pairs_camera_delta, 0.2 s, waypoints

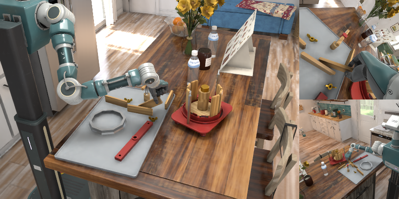R 38 2 1453, 14 84 52, 32 -53 78, 0, tips 15 37 125, 16 59 125, 6 43 71, -10 40 63, -22 40 57. Base. Camera 904, -2 -83 -56

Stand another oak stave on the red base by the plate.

position x=-2 y=-29 z=-21 rotation rx=-2.6 ry=+4.4 rz=-6.3 thumb thumb_x=+0 thumb_y=+2 thumb_z=-1 index index_x=+0 index_y=-2 index_z=+0 middle middle_x=+0 middle_y=+0 middle_z=+0 ring ring_x=+0 ring_y=+0 ring_z=+0 little little_x=+0 little_y=+0 little_z=+1 | base forward=+0 left=+0 turn_left=+0.0
